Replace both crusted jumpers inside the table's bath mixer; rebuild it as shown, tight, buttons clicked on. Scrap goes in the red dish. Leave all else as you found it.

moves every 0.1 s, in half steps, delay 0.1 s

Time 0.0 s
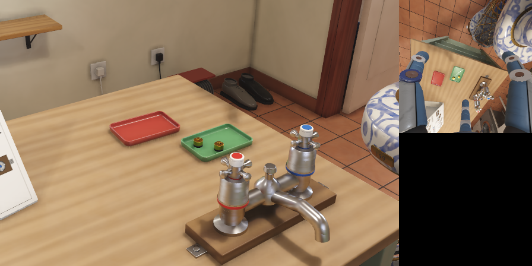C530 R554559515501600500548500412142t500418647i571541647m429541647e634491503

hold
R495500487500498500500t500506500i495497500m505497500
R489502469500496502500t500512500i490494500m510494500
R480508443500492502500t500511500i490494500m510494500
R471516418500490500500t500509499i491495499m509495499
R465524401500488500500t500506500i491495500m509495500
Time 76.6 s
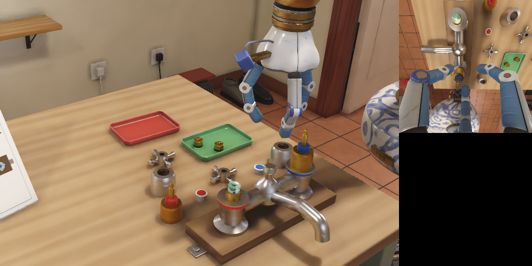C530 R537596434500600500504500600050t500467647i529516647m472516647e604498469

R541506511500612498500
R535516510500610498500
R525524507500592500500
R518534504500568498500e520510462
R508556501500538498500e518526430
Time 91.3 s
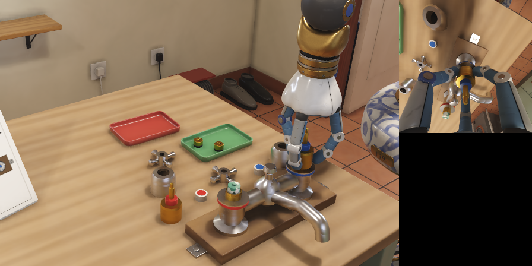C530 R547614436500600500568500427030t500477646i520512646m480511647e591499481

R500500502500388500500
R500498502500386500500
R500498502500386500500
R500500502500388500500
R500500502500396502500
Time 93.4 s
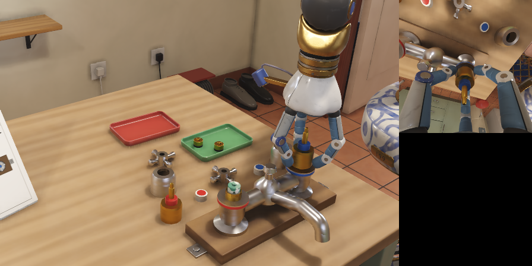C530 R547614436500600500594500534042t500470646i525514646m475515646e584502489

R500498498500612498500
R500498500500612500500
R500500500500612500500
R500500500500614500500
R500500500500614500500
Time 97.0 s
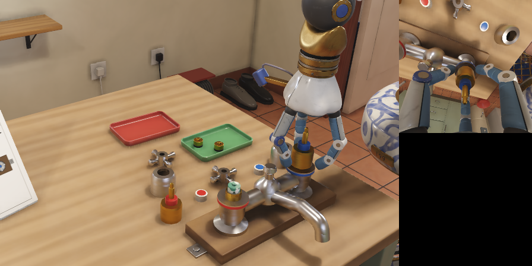C530 R547614436500600500588500548045t500470647i526515647m474516647e606501461

R500498500500498500500e505504491
Rt500506500i496498500m505497500
Rt500506500i496498500m505497500
R500500500500498500500t500501500i496498500m505497500
R500500500500496500500i496497500m500499499
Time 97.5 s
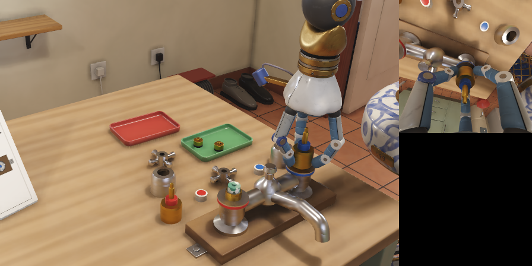C530 R547614436500600500587500549032t500476648i521512647m479512647e607501460

R500500502500484500500t500506498i497498499m505497498
R500500502500468500500t500512495i490494495m512493494
R500500500500444500500t500514495i488493494m515492494
R500500500502422500500m515492493
R500498500500404500500t500514494i488491493m516492492
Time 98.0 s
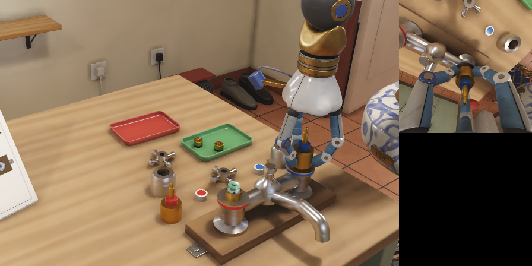C530 R547614436500600500568500573030t500477647i519512646m480511647e605501462

R502498502500394500500t500515493i486490492m518491491
R502498502500388502500t500516493i484489491m519489490
R500498502500386502500
R500498502500386500500
R500498500500386500500
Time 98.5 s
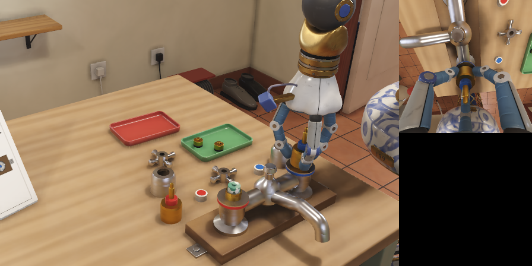C530 R547614436500600500478500598029t500478647i520511646m481511646e602499467

R500498502500386500500
R500498502500386502500
R500498502502386502500
R500498502502388500500
R500498500500386500500
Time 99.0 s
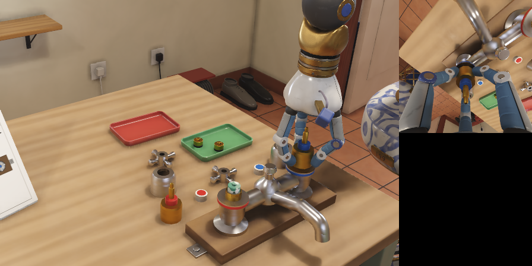C530 R547614436500600500405500531029t500478647i520511646m481512646e599499471

R500498500500386500500
R500498502500386500500
R500498502500386500500
R500498502500386502500
R500498500500386502500
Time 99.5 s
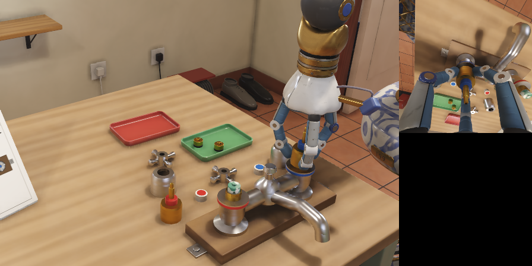C530 R547614436500600500424500434029t500478647i520512646m481512646e596499475

R500498500500388500500
R500498500502386500500
R500498500500386500500
R500498500500386500500
R500498502500386500500
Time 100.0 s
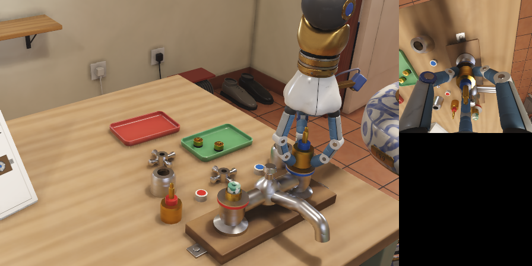C530 R547614436500600500516500401029t500478647i520512646m481512646e592499479

R502496500500386502500
R502496502500386502500
R502498502500386500500
R502498500500386500500
R500496502500388500500
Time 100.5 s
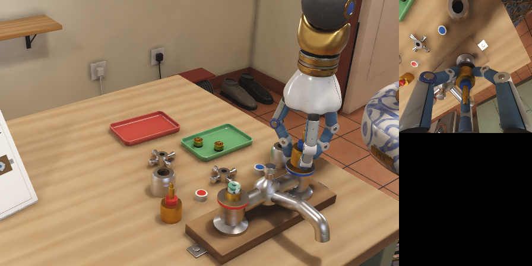C530 R547614436500600500593500463029t500478647i519512646m480511647e589500483

R502496502500394500500
R502498502500408500500
R500500502500428502500
R500498500500450502500
R502498502500474500500
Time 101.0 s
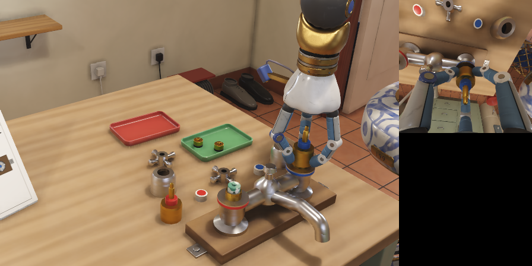C530 R547614436500600500590500543029t500478647i520512646m481512647e586501487

hold
hold
R500486502500500500500
R500472502
R497454508500504500500t500513494i486490492m515489492
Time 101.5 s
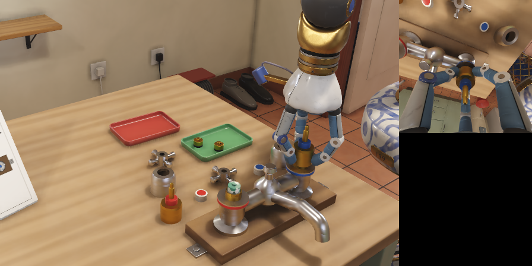C530 R547612436500600500587500550029t500478647i520512646m481512647e588500488

R490446519500510500500t500511496i488492494m512491494
R474458551500522500500
R459480580500534498500t500513495i487491494m515490493
R449504597500542498500t500515494i485490493m516489492
R447518599502544500500t500516493i483489491m518489490
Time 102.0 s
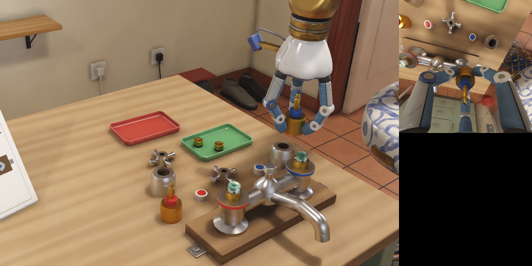C530 R540603448500600499594500533029t500477647i520511646m480511647e593497494

R447528599502544500500
R448532599502544500500
R449538597500546500500m517488491
R451538595500546502500
R451542595502546502500
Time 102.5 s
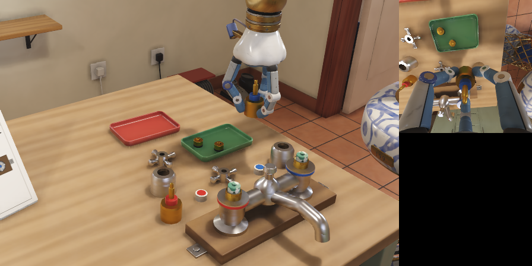C530 R527611474501600499600499493029t500478647i520511646m481511646e586500501

R451544595502544500500
R449546593502544500500
R451548591502544502500
R454548585502542502500
R459546576500536502500
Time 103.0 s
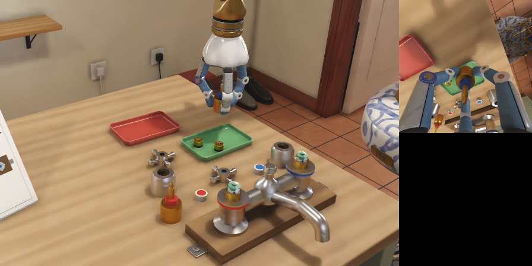C530 R514624498501600500589499454029t500478647i520511646m481511646e574509508

R472544553500524502500
R485540528502512502500
R495528509
R498514502
hold
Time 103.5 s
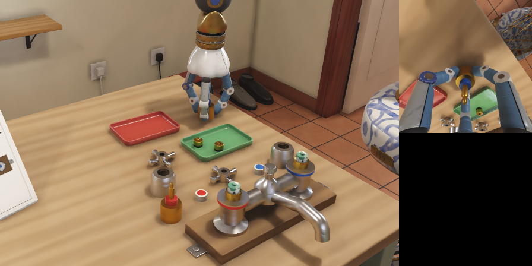C530 R509634508500600500581500441029t500478647i520511646m481511646e568515511

hold
hold
R500500500t500512495i487492494m513491494
Rt500504498i495497498m505497498
R500500500500498500500t500499500i501500500m499500500
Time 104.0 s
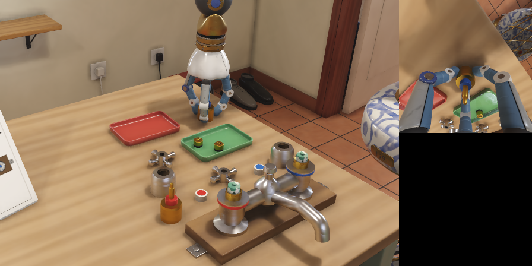C530 R509634508500600500581501441030t500477647i520511646m480512647e568515511

R500496500t500499500i501500500m499500500
R500480500t500498500i501501500m499501500
R500460498t500501500i500500499m501500500
R501434490t500499500i501500500m500500499
R503416476
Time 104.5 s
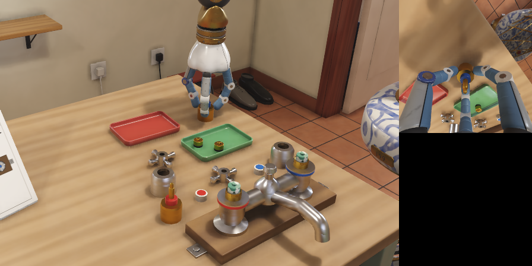C530 R509626507499600500581501442033t500475647i522512646m479512647e572511511

R506420450i499500500
R507434422498500498500i499500500m499500500
R509448404
R509456400t500501499
R510464396500502500500
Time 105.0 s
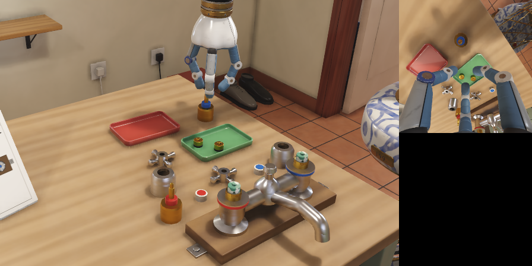C530 R511609488500600500581500442034t500474647i521512646m479512646e579504502

R510470394
R508474392
R508476392
R510480390498500498500
R511484388
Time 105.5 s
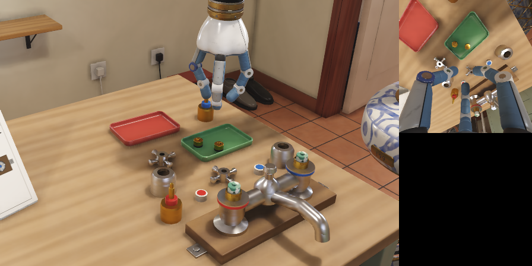C530 R513603460500600500581500441033t500475646i521512646m478512646e579504492

R510488390498502500500
R510490390
R510496390
R510502390
R510512392500502500500
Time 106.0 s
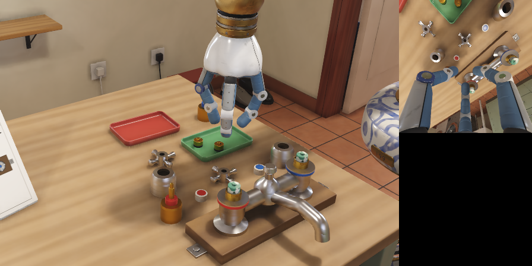C530 R516601431500600500580500440033t500475646i521512646m478512646e575509479

R510522396
R508540416
R504554444
R501550474
R501538492
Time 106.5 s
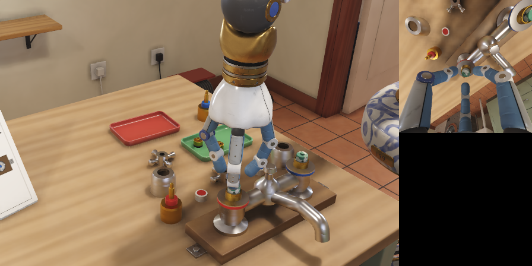C530 R517611412500600501580500439033t500475646i521512646m478512646e570519467

R500522500
hold
hold
hold
hold
Rt500504500i496498500m504498500
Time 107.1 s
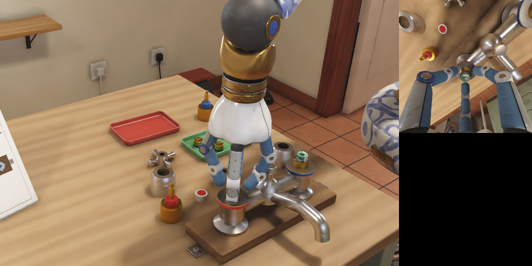C530 R517614412500600500580500439033t500475646i521512646m478512646e569520467

hold
R500500500500498500500t500504500
Rt500504500i496498500m504498500
Rt500504500i496498500m504498500
R500500502500498500500t500504500i496498500
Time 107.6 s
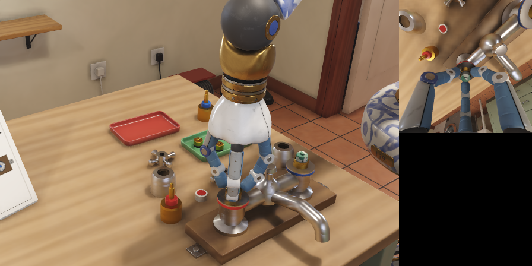C530 R517614412500600500580500440021t500482646i516509646m484509646e569520467

Rt500504500i496498500m504498500
R500500500t500501500i499499500m501500500
Rt500503498i495497497m505497497
Rt500504498i493495496m507496496
hold
Rt500505499
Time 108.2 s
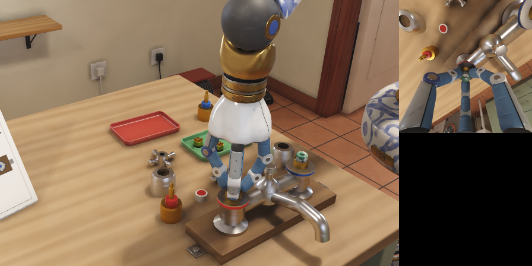C530 R517614412500600500581500441015t500484646i513508646m486508645e569520467

R500498500t500505498i494497498
R500486502
R497474506i493497497m506496498
R485474528t500505497i492496496m507496497
R468486555500502500500t500506497i491495495m509495496
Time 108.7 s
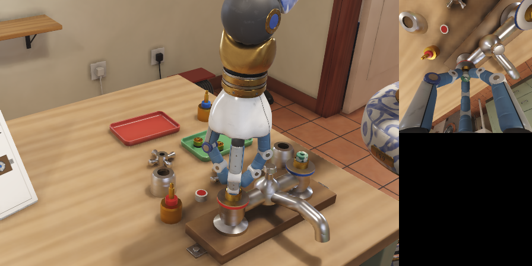C530 R517610413500600500581500441014t500485646i513508646m486508646e570518469

R455500577500504500500t500507497i491494495m510494495
R450508587500506500500
R447514593500506500500
R447518591500506500500
R445522590500506500500
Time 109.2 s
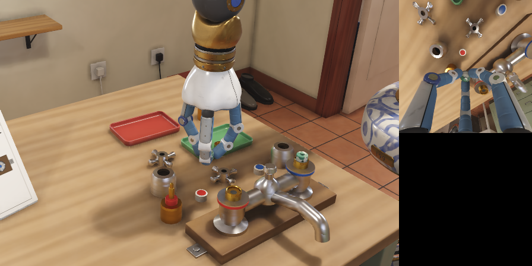C530 R505612434500600500578500438014t500485646i513507646m487507646e565518479

R447522591500506500500
R447522591500506500500
R449524591502506500500
R447526591502506502500
R450526589500506502500
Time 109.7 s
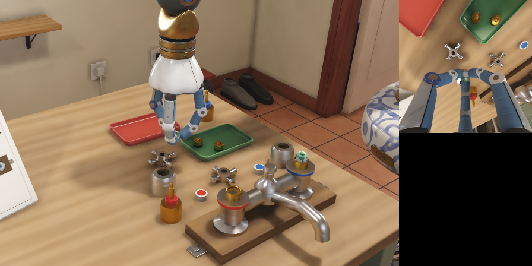C530 R491618458501600500575500433014t500485646i513507646m487507646e559524489

R450526589500506500500
R450528589500506500500
R453530581502506502500
R457528574502506502500
R468524555
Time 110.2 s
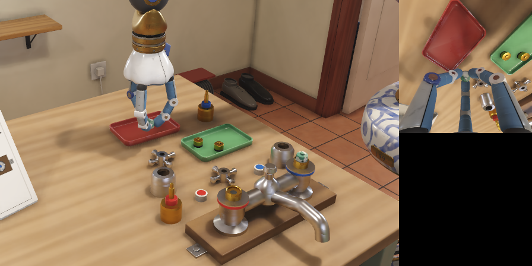C530 R478625480500600500571500429014t500485646i513507646m487507646e551535498

R478520536500504502500
R490512519
hold
R500500500
hold
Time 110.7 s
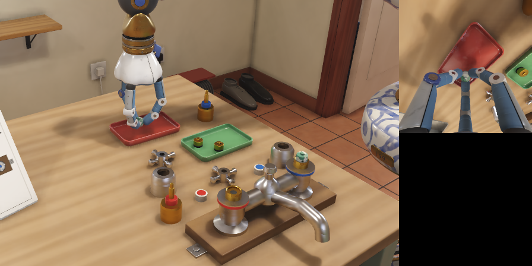C530 R474629487500600500569500428014t500485646i513507646m487507646e550538500

R500500500
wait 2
R494512501
R490526503
R492526501
R498516500
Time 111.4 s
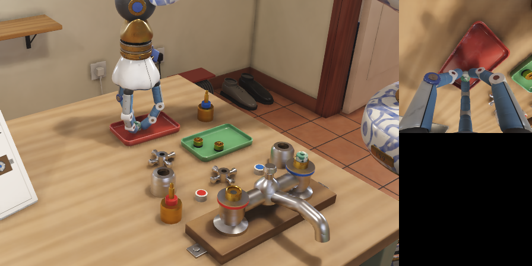C530 R473633487500600500569500428014t500485646i513507646m487507646e548542500

R500506500
Ri490496495
hold
hold
Rt500504498i495498498m505497498
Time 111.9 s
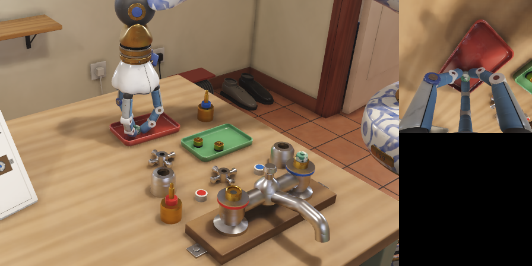C530 R473634487500600500569500428014t500485646i513508646m487507646e548542500

R500500500500498500500t500499500i500499500m501500500
Ri501500500m499500500
R500496500t500499500i502501500m499501500
R502480500t500498500i502501500m498501500
R504462498t500501500i499500500m501500500
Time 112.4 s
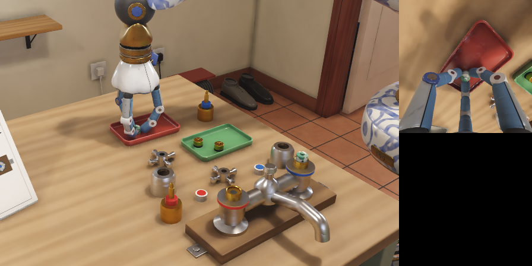C530 R473632487500600500570500428018t500483646i515508646m485508646e548541500

R524446485500498500500t500498500i502501500m498501500
R546440467t500497500i503502500
R566442453500496498500m497502500
R577452446500496498500
R583460443500494498500
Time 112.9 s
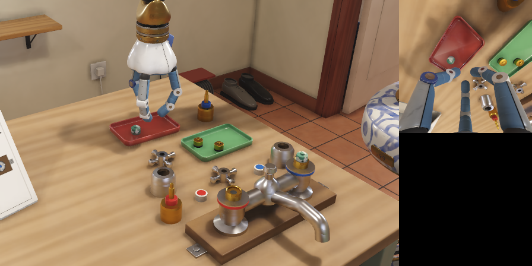C530 R485619479499600500571501430024t500480646i518510646m483510646e558524498

R587462441500494498500t500499500
R587466439500494498500e557440474
R587470439498496498500e557446474
R588474438498496498500
R587476439500494498500
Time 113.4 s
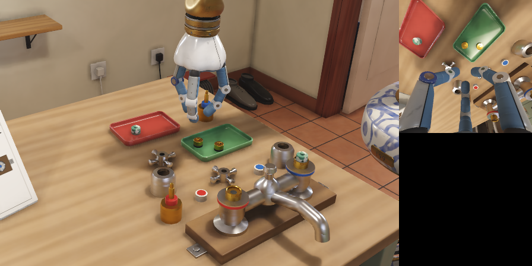C530 R508610463499600500574501433026t500479646i518510646m482510646e574508492

R588478438500494498500
R590480438500494498500
R590484438500494498500
R590488438
R590494438498496498500
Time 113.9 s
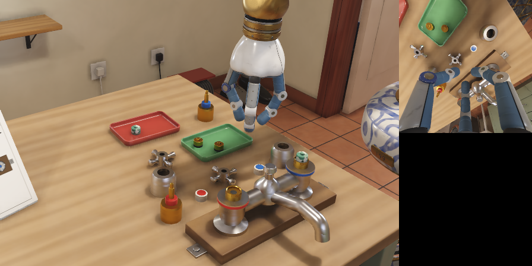C530 R531606447499600500578501437026t500479646i518510646m482510646e588500487

R585502439498494498500
R570520450
R550534463500498498500
R526540481
R509534493
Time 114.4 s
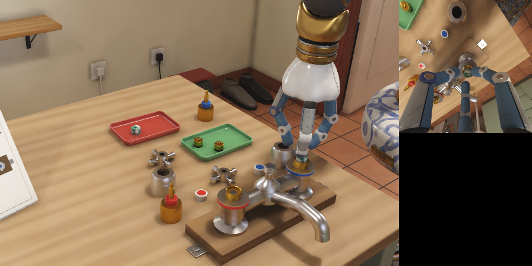C530 R547611436500600500579500439026t500479646i518510646m482510646e592499483

R502522500
R500508502
hold
hold
hold
Rt500504500i497498500m504498500
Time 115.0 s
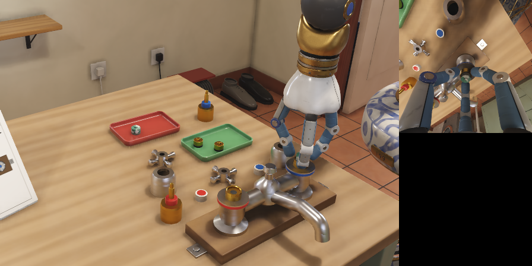C530 R547614436500600500579500439026t500479646i518510646m482510646e590500482

R500500498500498500500
Rt500504500i497498500m504498500
R500500500t500504500i496498500m499501500
R500498502500498500500t500500501i500501500m501500500
Rt500502499i496498498m506497498
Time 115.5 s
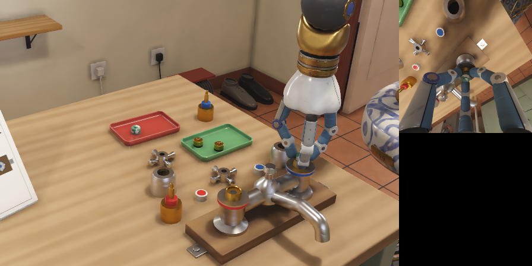C530 R547614436500600500580500440019t500483647i515509647m483510647e590500482

R500500500t500504498i494496497m509494496
Rt500504497i494496497m508495496
Rt500504498i494497498m507496497
Rt500505498i494497497
Ri493496496m506497497
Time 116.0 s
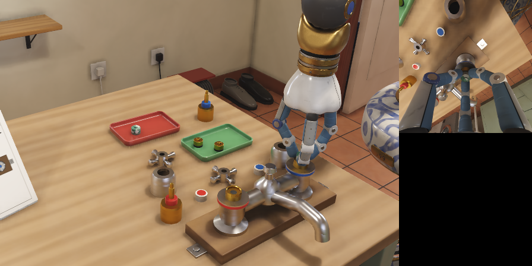C530 R547614436500600500580500441014t500485645i513507646m487507645e590499482

Rt500506498i492496496m508496497
R500500502t500506497i491495496m509495496
R500488502
R495476506t500506497
R475474521t500504499i494497498m507496497
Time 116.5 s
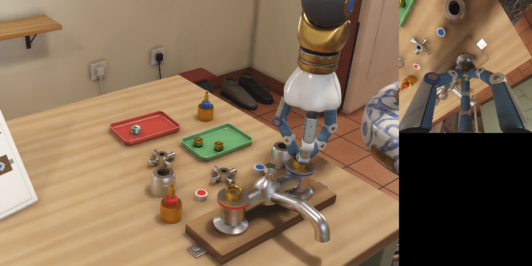C530 R546611436500600500580500441014t500485646i513507646m487508646e591499483

R451486543i494497497
R433500561
R424510568
R422514570
R419518571
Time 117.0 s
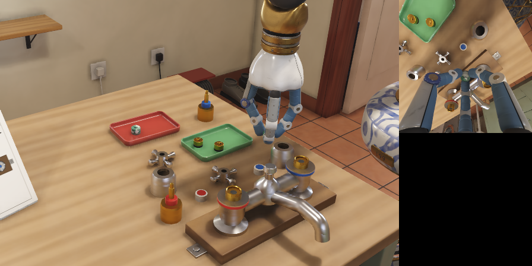C530 R530611451501600500580499441014t500485646i513507646m487508646e585501488

R421520572
R422522570
R422522570t500506497i492497496m509495495
R422524570t500505497i493498497m508496496
R424526570t500506497i492497496m509495495
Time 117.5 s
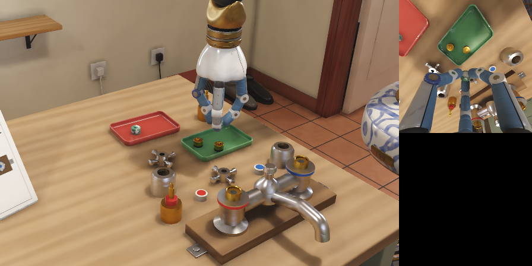C530 R509617469501600500581499441014t500485646i513507646m487507646e572510495

R422526570t500506497i491496496m510495495
R422528568t500507497i491496495m510494495
R424528568
R428530564
R437528557
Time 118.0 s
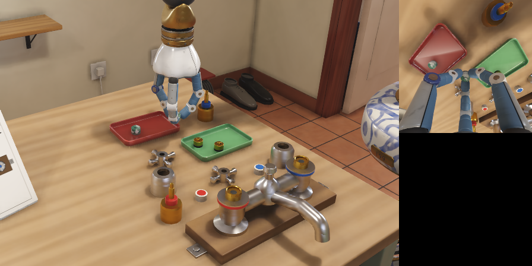C530 R489624487501600499580499441014t500485646i513507645m487507646e559523502

R451524543
R467518526
R485512512
Rt500504498i494498497m507496496
R500500500
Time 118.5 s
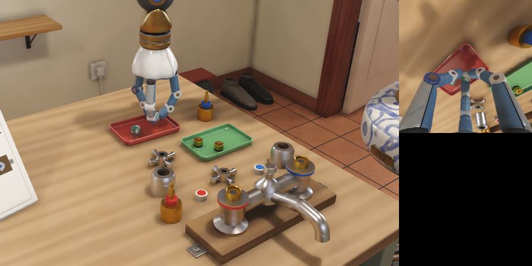C530 R482629493501600500580499441014t500485646i513507645m486507646e554531505

R498498500
hold
hold
hold
R500514500
R498526502
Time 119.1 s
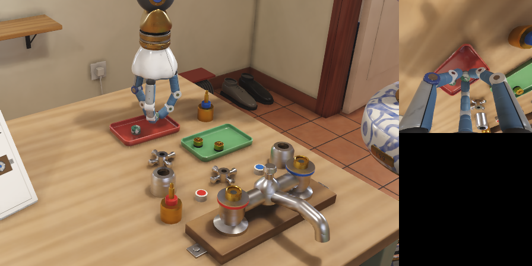C530 R482629493500600500580500441014t500485646i513507645m486507646e554531505

R498526500
R500516500
R502508500
hold
hold
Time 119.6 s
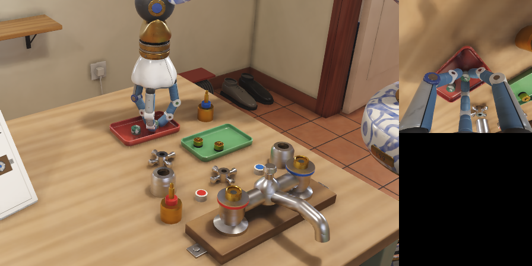C530 R481634494500600500580500441014t500485646i513507645m486507646e553533505

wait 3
R500502500
hold
hold
R500500500500498500500t500502499i497498498m504498498
Rt500500501i499500500m500499500
Rt500499500i501501500m499500500
R500498500500498500500t500498500i501501500m499501500
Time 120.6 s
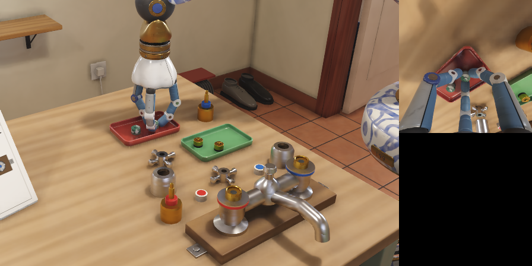C530 R481634494500600500581500441016t500484646i514508646m485508646e553533505

R500484500t500497500i502501500m498501500
R502466498t500501500i499500500m501500500
R517450490500504500500t500498500i502501500m498501500
R537446478500508500500t500498500
R562458465500512500500t500497500i503502500m498502500
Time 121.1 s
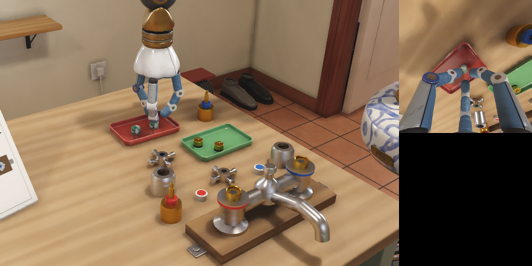C530 R485625491500600500580500440021t500481646i516509646m484509646e557526504

R580476455500516498500t500498500i502501501m498501500
R588494452500518498500i502501501m499501500
R588506450500520498500
R584514453500520498500
R571518460500518498500
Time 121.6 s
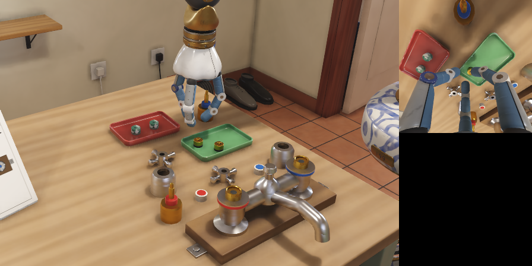C530 R506623480499600500569501428025t500480646i518510646m482510646e569512498

R554520470498514498500
R534518482498510498500
R517512492500506498500
hold
R500500498
